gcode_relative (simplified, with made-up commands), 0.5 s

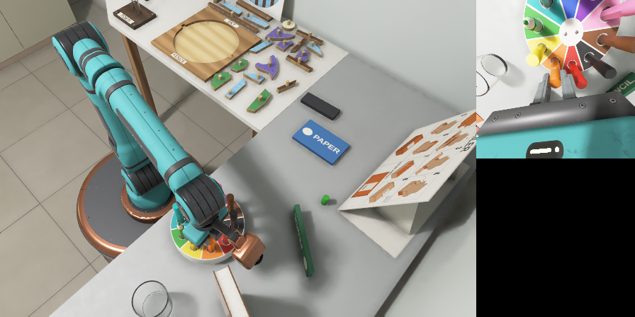R 497 -238 134, 0 1 -100, 26 97 1, 20. Base. Camera 704 -513 1027, -22 50 -84, 92 39 -1

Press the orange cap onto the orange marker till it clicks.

G91 G1 X-0.3 Y0.6 Z-9.2 A0.0 B0.0 C0.0 S0.0
